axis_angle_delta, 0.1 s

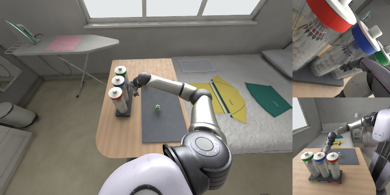R 534 -82 173, 0 0 -100, 83 55 0, 81, tips 12 -10 103, 18 83 106, 5 89 105, -8 34 55. Base. Head -21 57. Camera 116 -28 735, 50 -19 -84, -36 -93 0

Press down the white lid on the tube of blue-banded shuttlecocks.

position: 0.4 1.3 0.6; rotation: 0.57 -0.28 0.77 0.4; thumb: 0.0 -0.1 0.0; index: 0.2 0.8 -0.2; middle: 0.0 0.0 0.0; ring: 0.0 0.0 0.0
base: 0.0 0.0 0.0
